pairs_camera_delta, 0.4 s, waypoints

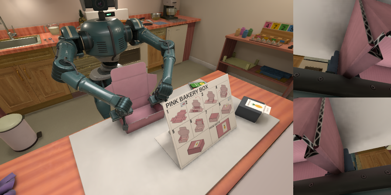R -155 115 809, -26 38 89, -86 33 -39, 10. L 44 47 897, -24 42 87, -87 30 -39, 18. Base. Camera 1426, -1 -79 -61

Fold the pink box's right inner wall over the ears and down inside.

R: position x=-2 y=+5 z=+7 rotation rx=+2.0 ry=-0.6 rz=+0.8 grip=+8 | L: position x=-2 y=+13 z=+15 rotation rx=+4.2 ry=-0.6 rz=+1.5 | base forward=+0 left=+0 turn_left=+0.0
